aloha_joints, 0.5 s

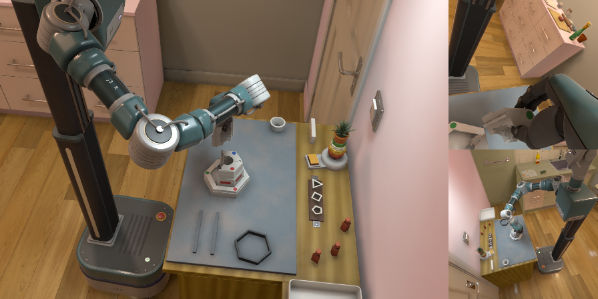R joints 64 37 -82 94 106 -80 -89, 418 -41 202, 1 1 -100, -77 64 0, 14, tips 15 31 125, 24 60 125, 6 60 125, -10 43 56, -22 42 51. Torso joints 916. Base. Camera 570 -993 1178, -10 66 -75, 98 17 2
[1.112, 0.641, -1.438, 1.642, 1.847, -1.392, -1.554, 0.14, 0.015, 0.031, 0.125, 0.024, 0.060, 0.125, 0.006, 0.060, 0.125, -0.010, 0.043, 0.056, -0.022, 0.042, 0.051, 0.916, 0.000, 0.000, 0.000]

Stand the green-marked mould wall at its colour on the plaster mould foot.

[1.181, 0.596, -1.507, 1.621, 1.814, -1.730, -2.031, 0.00, 0.016, 0.044, 0.121, 0.023, 0.056, 0.124, 0.006, 0.054, 0.123, -0.010, 0.043, 0.055, -0.022, 0.042, 0.051, 0.916, 0.000, 0.000, 0.000]
